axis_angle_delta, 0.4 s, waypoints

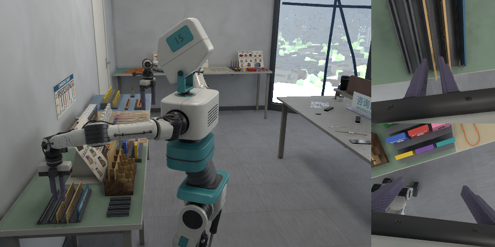R 450 -370 323, 0 0 -100, 0 -100 0, 128. L 507 423 95, -1 0 -100, -91 -41 1, 23. Base. Camera -471 1466 864, 33 -89 -31, -94 -34 0

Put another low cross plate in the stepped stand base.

right position: 0.0 0.0 0.0
left position: 0.0 0.0 -4.2; rotation: -0.36 -0.74 0.56 1.0
base: 0.0 0.0 0.0
